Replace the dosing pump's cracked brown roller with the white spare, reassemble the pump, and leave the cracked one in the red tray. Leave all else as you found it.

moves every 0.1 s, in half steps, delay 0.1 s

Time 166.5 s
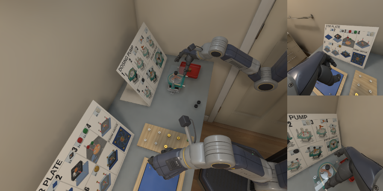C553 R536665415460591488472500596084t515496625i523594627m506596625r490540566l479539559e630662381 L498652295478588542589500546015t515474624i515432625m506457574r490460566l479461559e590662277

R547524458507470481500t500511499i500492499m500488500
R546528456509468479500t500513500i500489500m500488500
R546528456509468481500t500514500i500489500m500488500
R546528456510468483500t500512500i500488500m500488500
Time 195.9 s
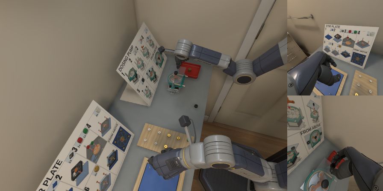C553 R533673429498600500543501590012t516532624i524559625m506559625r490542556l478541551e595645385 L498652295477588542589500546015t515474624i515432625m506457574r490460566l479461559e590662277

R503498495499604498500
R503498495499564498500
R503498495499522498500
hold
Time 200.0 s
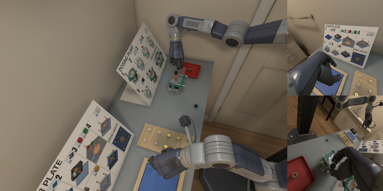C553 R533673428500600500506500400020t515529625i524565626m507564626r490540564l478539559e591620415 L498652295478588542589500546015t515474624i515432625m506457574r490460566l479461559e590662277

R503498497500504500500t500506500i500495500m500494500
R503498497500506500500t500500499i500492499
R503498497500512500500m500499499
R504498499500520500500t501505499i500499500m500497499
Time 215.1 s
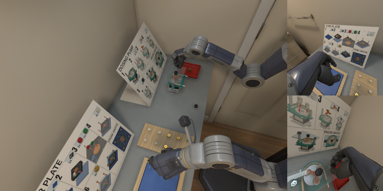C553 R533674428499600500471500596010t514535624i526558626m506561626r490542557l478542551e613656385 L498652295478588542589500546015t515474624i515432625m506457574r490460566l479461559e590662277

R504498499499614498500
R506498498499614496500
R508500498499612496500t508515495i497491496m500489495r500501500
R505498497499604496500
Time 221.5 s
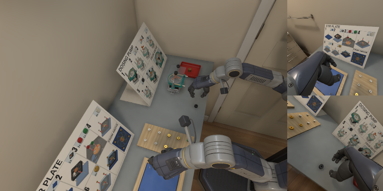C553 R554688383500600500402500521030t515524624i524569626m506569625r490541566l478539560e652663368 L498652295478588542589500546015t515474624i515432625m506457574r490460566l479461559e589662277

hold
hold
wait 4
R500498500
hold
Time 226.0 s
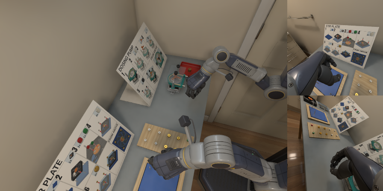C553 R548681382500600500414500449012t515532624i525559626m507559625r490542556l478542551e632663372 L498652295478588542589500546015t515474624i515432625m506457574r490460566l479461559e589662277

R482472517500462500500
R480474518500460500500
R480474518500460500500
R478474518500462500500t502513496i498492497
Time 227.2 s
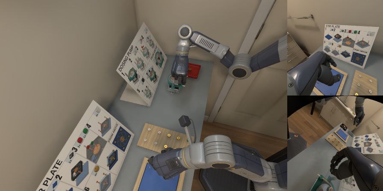C553 R532668395500600500482500402011t515532624i525559626m506559625r490542556l478542551e598645391 L498652295478588542589500546015t515474624i515432625m506457574r490460566l479461559e590662277

R473494524500460500500
R473498522501460502500
R473504522501462502500
R480512518500466500500
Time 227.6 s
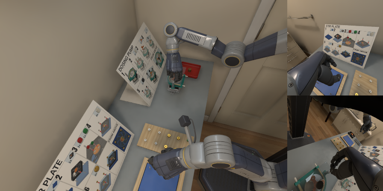C553 R525667400500600500515500401011t515532624i525559626m506559625r490542556l478542551e586629398 L498652295478588542589500546015t515474624i515432625m506457574r490460566l479461559e590662277

R489522511500474500500
R495520505501484502500
R500510500
hold
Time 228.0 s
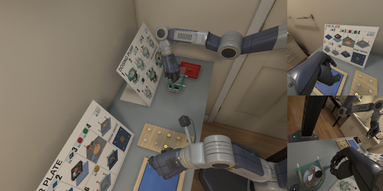C553 R523671402500600500528500404011t515532624i525559626m506559625r490542556l478542551e582622400 L498652295478588542589500546015t515474624i515432625m506457574r490460566l479461559e590662277

hold
Rt501513496m500495498
hold
R504498499
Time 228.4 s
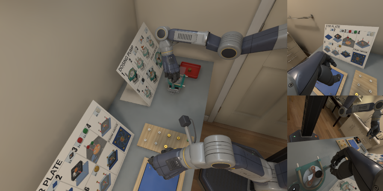C553 R523671402500600500528500404011t515532624i525559626m506559625r490542556l478542551e582622399 L498652295478588542589500546015t515474624i515432625m506457574r490460566l479461559e590662277

hold
hold
R505502497
R507506496
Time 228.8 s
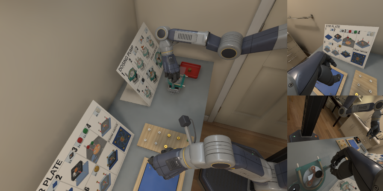C553 R523671402500600500528500404011t515532624i525559626m506559625r490542556l478542551e582622399 L498652295478588542589500546015t515474624i515432625m506457574r490460566l479461559e590662277

R505506497
R504506499500502500500
R504504499500512500500
R504500499500526500500
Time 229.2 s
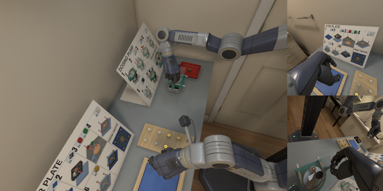C553 R523673402500600500525500403011t514532624i524558625m506559625r490542556l478542551e583624399 L498652295478588542589500546015t515474624i515432625m506457574r490460566l479461559e590662277

R504500499500546500500
R504500499500566500500t502509498i498494499m500496499r500501499
R504500499500588500500t503510497i498494498m500496498
R504500499500604500500t503512497m500495498
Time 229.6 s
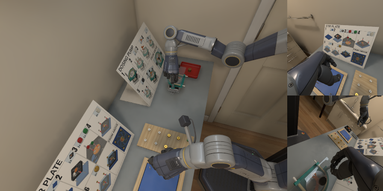C553 R523673402500600500477500403012t513532624i524558626m506559625r490543556l478542551e592638396 L498652295478588542589500546015t515474624i515432625m506457574r490460566l479461559e590662277

R504500501500610500500t503513496i499493497m500494497
R504500501500612500500t503514496
R504500499500612500500
R504500499500612500500t504513497i498492498
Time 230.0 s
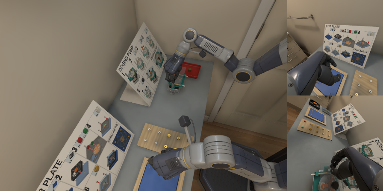C553 R523673402500600500413500451011t513533624i525558625m506560625r490543555l478542551e606653385 L498652295478588542589500546015t515474624i515432625m506457574r490460566l479461559e590662277

R504500499500612500500m499493497
R504500499502612499500
R503502497502610499500e517512454
R503502497502610499500t503511497i497490497
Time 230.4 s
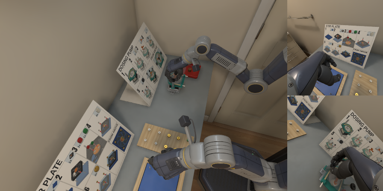C553 R524673402500600500402500522011t514534624i525560626m506560625r490543555l478542551e614657377 L498652295478588542589500546015t515474624i515432625m506457574r490460566l479461559e589662277

R501502498500612500500
R501502498501612498500
R501500498501612498500
R502500499501612498500
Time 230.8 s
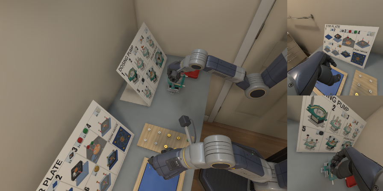C553 R524673402500600499450500587011t515533624i524560626m505559625r490543555l478542551e610656370 L498652295478588542589500546015t515474624i515432625m506457574r490460566l479461559e589662277

R502500499502612499500
R502500499500612500500
R500500500500612500500
R500500500500604500500
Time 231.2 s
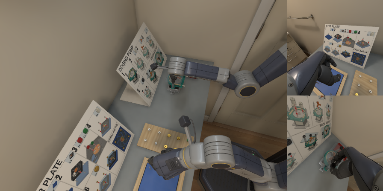C553 R523673402500600500541500591011t515533625i524559626m505559625r490543555l478542551e588640364 L498652295478588542589500546015t515474624i515432625m506457574r490460566l479461559e589662277

R502500499500564500500
R502500499500522500500
hold
hold
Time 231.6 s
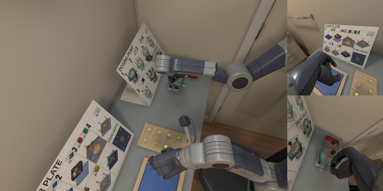C553 R523673402500600500565500576011t515533625i524559626m505559625r490543555l478542551e582633365 L498652295478588542589500546015t515474624i515432625m506457574r490460566l479461559e590662277

R502498499
R502496499
R502494499
R502490499
hold
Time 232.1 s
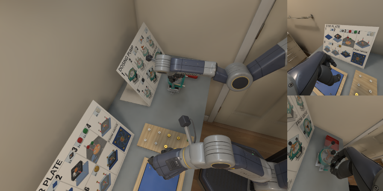C553 R523673402500600500565500576011t515533625i524559626m505559625r490543555l478542551e582633365 L498652295478588542589500546015t515474624i515432625m506457574r490460566l479461559e590662277

hold
R502492499500488500500t502513496i498490496m501495498
R502490499500474500500
R502492499500454500500
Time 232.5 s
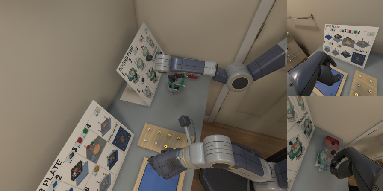C553 R523673402500600500562500578012t515533625i524559626m506559625r490543555l478542551e582634365 L498652295478588542589500546015t515474624i515432625m506457574r490460566l479461559e589662277

R502492499501434502500
R504496499501412502500
R505502497500396500500t501509497i499495498
R504504499499390498500t500506498i500496499
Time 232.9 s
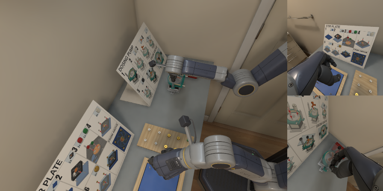C553 R523671402499600500510500600003t516539623i523555625m507559625r490543555l478542551e597648366 L498652295478588542589500546015t515474624i515432625m506457574r490460566l479461559e590662277

R504504499499388498500t500507497m499494497
R506504498500388500500
R506504498500388500500
R506504498499388498500
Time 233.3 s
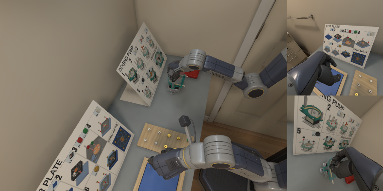C553 R523671402500600500433500574003t517539623i524555625m506559625r490543555l478542551e611657371 L498652295478588542589500546015t515474624i515432625m506457574r490460566l479461559e589662277

R506504500499388498500
R504504501498390501500t500506498
R504504501498390499500
R504504501498388499500
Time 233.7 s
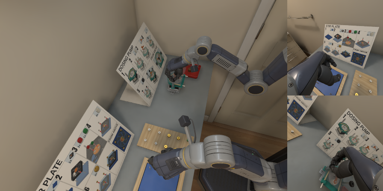C553 R523671402500600501401500510003t516539623i524555625m506559625r490543555l478542551e612657376 L498652295478588542589500546015t515474624i515432625m506457574r490460566l479461559e589662277

R504504501498388499500
R504504501498388501500
R504504501500388500500
R502504501499388498500
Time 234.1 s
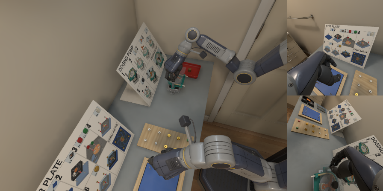C553 R523671402499600501433500426003t516539623i524554625m506559625r490543555l478542551e599646391 L498652295478588542589500546015t515474624i515432625m506457574r490460566l479461559e589662277

R502504501499390498500
R502504501498396499500
R502502499498402499500
R504502501499432498500
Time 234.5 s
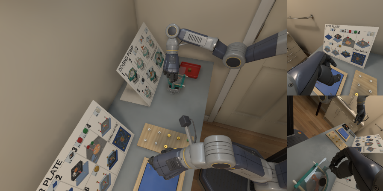C553 R523671402500600500498500400003t517538623i524554625m506558625r490543555l478542551e588632398 L499652295478588542589500546015t515474624i515432625m506457574r490460566l479461559e590662277

R504502501500470500500
hold
hold
hold
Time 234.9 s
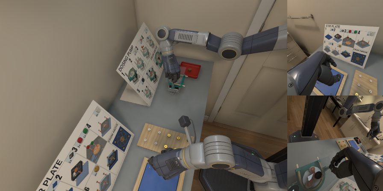C553 R523671402499600500529500404003t517538623i524554625m506558625r490543555l478542551e582623400 L498652295478588542589500546015t515474624i515432625m506457574r490460566l479461559e590662277

Rt499505498i499499499m500497498r500499501l500500501
Rt499498500i500505500m500502500r500499503l500499503
Rt498491501i501510500m500507500r500499506l500499505
Rt498489502i501511501m500507501r500498506l501498505
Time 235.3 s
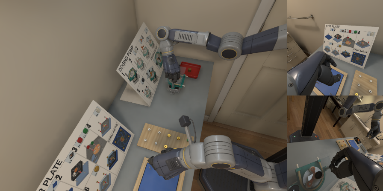C553 R523671402499600500529500404007t516537623i524558624m506560625r490542559l478541554e582623400 L498652295478588542589500546015t515474624i515432625m506457574r490460566l479461559e589662277

Rt498488502i500508501r500499504l500499503
Rl500500502
Rt500499500r500500502l500500502
hold
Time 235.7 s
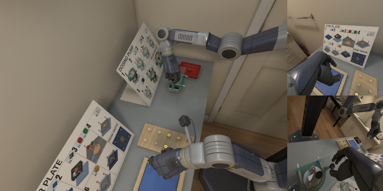C553 R523671402500600500528500404024t515527624i524566625m506565625r490541564l478540558e582623400 L498652295478588542589500546015t515474624i515432625m506457574r490460566l479461559e589662277

Rr500500502
Rr500500502l501500501
R501498498
R499502496l500499501
R499506496l500499501
R501506498
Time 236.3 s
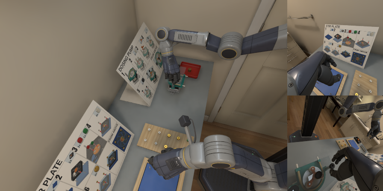C553 R523672401500600500528500404023t515528624i524566625m506565625r490541566l479539560e582622399 L498652295478588542589500546015t515474624i515432625m506457574r490460566l479461559e590662277

R502504499
hold
R504498499
hold
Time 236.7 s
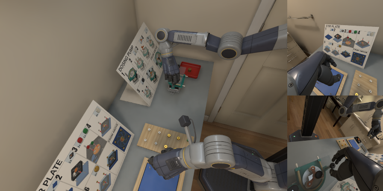C553 R523673401500600500528500404023t515528624i524566625m506565625r490541566l479539560e582622399 L498652295478588542589500546015t515474624i515432625m506457574r490460566l479461559e590662277

Rt500502500i500498500m500498500
Rt500505500i500495500m500495500
R504500499500502500500i500495500
R504500499500504500500t500504500i500495500m500495500
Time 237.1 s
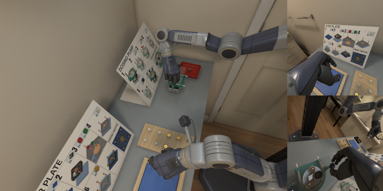C553 R523673401500600500528500404016t515530624i524562625m506561625r490541566l479539560e582622399 L498652295478588542589500546015t515474624i515432625m506457574r490460566l479461559e590662277

R504498499500508500500t500499500i500495500m500495500
R504498499500514500500i500499500m500495500
R504498499500522500500m500494500
R502500499500538500500t501505499i499497499m500499499
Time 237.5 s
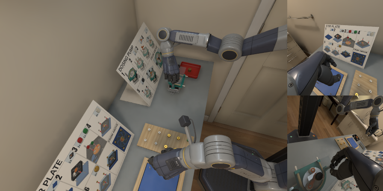C553 R523673401500600500520500402015t514529625i524561626m506557626r490541566l479539560e583624399 L498652295478588542589500546015t515474624i515432625m506457574r490460566l479461559e590662277

R502500499500554500500t502511498i499494499m500498498r500500498l500501498
R504500501500576500500t502512497i499494498m500497497r500500497l501500497
R504500499500596500500t502512497l501500497
R506498498500608500500t503512497i499494498m500495498r500500497l501501497e562582446
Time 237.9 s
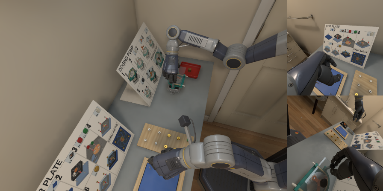C553 R523673402500600500463500407012t513531624i524559625m506557625r490541563l479539557e594641395 L498652295478588542589500546015t515474624i515432625m506457574r490460566l479461559e589662277

R505498497500612500500r500500497l501500497
R505500497500612500500t505512497l500500498
R505500495500610500500m500494497r500500497l500500498
R505500495500610500500i498493498l500500498
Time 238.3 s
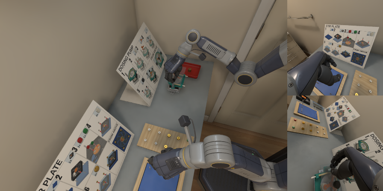C553 R523673402500600500406500465011t512532624i524559626m506558626r491540560l479540554e608654382 L498652295478588542589500546015t515474624i515432625m506457574r490460566l479461559e589662277

R504500493500610500500
R504500493500610500500t505510497r499501498l500501498
R502500491501610498500
R500500492501610498500
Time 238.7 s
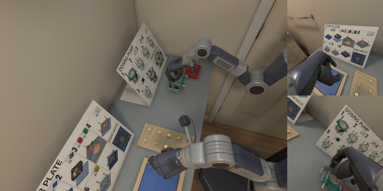C553 R524673402500600499407500536011t514533624i524561626m506558625r490541558l479540552e614658375 L498652295478588542589500546015t515474624i515432625m506457574r490460566l479461559e589662277

R500500492502610499500i499491497r500501499l500501499
R500500492502610499500
R498498492499610498500
R498498492499612498500t504510497r500501499
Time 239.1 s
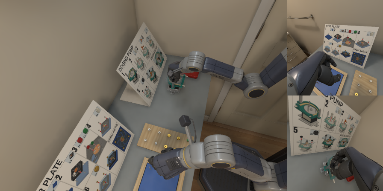C553 R524673402499600499473501596011t514532624i525560626m506557625r490542557l478541551e604653368 L499652295478588542589500546015t515474624i515432625m506457574r490460566l479461559e589662277

R497498495501612498500
R497498495501610498500
R497498495499608498500
R497496495499576498500
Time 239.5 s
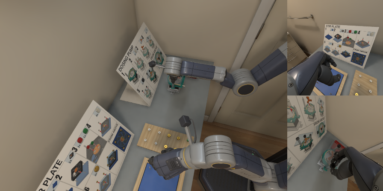C553 R524673401499600500553500585011t514532624i525559626m506557625r490543556l478541551e585637365 L499652295478588542589500547015t515474624i515432625m506457574r490460566l479461559e589662277

R499496496499532498500t505511497
R499496496500506500500
R499496496500500500500
hold
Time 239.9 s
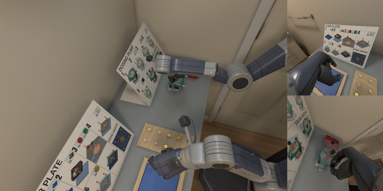C553 R524673401500600501565500576011t514532624i525560626m506557625r490543556l478541551e582633365 L498652295478588542589500546015t515474624i515432625m506457574r490460566l479461559e589662277

Rt504510497m500495498
R498496499500496500500t502504499i499497499m500498499
R498496499500490500500t500499500i500501500m500501500
R498496499498478501500t500498500i500502500m500502500
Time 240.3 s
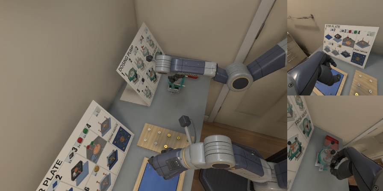C553 R524673401500600501564500577013t514531624i525561626m506558625r490543556l478541551e582634365 L498652295478588542589500546015t515474624i515432625m506457574r490460566l479461559e589662277

R498496499498462501500t500497500i500503500m500503500
R499498498500436500500t500496500i500503500m500503500
R501498498500412500500t500498500i500503500
R503498497500398500500m500501499
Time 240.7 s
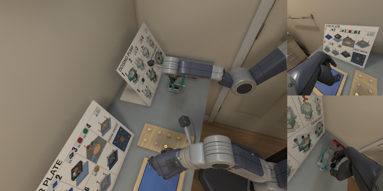C553 R523673401500600500533500594020t514528624i525564626m506562626r490543556l478541551e588641365 L498652295478588542589500546015t515474624i515432625m506457574r490460566l479461559e589662277

R504498499500394500500t500501500m500501499
R502498499500394500500
R502498499500396500500
R502498499500396500500m500499500
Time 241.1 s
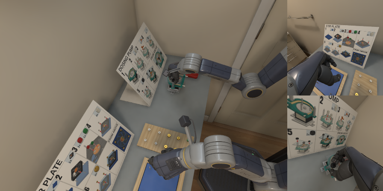C553 R523673401500600499448501585021t514529624i525565626m506564625r490543556l478541551e608655369 L498652295478588542589500546015t515474624i515432625m506457574r490460566l479461559e589662277

R502500501501396502500
R502500501501396502500
R502498501500396500500m500499500
R502498499500394500500
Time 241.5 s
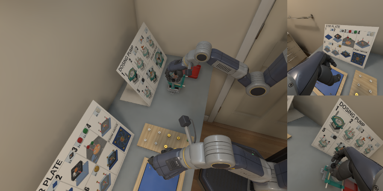C553 R524673401501600500403501524021t514529624i525565626m506563625r490543556l478541551e614658375 L498652295478588542589500546015t515474624i515432625m506457574r490460566l479461559e589662277

R502498499500394500500
R502500499500394500500i500501500m500501500r500500501
R500498500498394501500
R500498500498394501500m500502500r500499504l501498502
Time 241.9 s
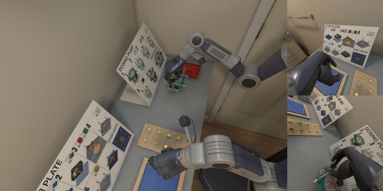C553 R523673401501600500415501448021t514529624i525566626m506564625r490543557l478541551e605652385 L498652295478588542589500546015t515474624i515432625m506457574r490460566l479461559e589662277

R502498499498396501500t501500500i499500499l500498505
R501498498501396502500l500498505
R501498498501396502500r500500502
R502498499500400500500r500500502
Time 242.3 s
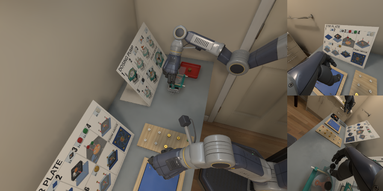C553 R523673401500600500476500403022t515528624i524566625m506565625r490542560l478539556e592638397 L498652295478588542589500546015t515474624i515432625m506457574r490460566l479461559e589662277

R502498499500404500500l501500502
R501498498500426500500r500500502
R503498497500462500500r500500502
Rr500500502l500500502
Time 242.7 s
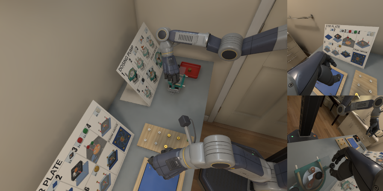C553 R523673401500600500527500404022t515528624i524566625m506565625r490542563l479539558e583624400 L498652295478588542589500547015t515474624i515432625m506457574r490460566l479461559e589662277

Rr500500502
R504500501
Rr500499501
R502500499
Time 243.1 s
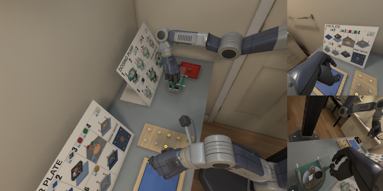C553 R523673401500600500529500404022t515528624i524566625m506565625r490541565l479539559e582622399 L498652295478588542589500546015t515474624i515432625m506457574r490460566l479461559e589662277

R501502498r500499501
hold
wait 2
Rt500504500i500496500m500495500
R502498499500502500500
